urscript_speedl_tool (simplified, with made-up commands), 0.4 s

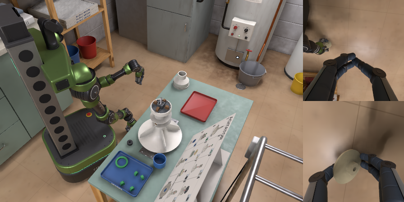R -178 1702 1294, -8 100 2, -96 -8 27, 36, tips 0 -29 146, 12 23 146, -12 24 147. L -100 1334 1533, 0 100 0, 51 0 86, 0, tips 0 4 144, 12 -4 146, -12 -4 146. Base. Camera 1722, 0 71 70, 100 0 0

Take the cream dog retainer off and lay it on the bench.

right: speedl(in_tool([0.001, 0.001, 0.003, 0.09, 0.00, 0.00]), a=5)
right: rq_move(177)
right: set_thumb([0.000, 0.007, -0.001])
right: set_index([0.000, 0.000, 0.000])
right: set_middle([0.000, 0.000, 0.000])
left: speedl(in_tool([0.000, 0.000, 0.000, 0.00, 0.00, 0.00]), a=5)
left: rq_move(255)
left: set_thumb([0.000, 0.000, 0.000])
left: set_index([0.000, 0.000, 0.000])
left: set_middle([0.000, 0.000, 0.000])
set_base([0.000, 0.000, 0.000])
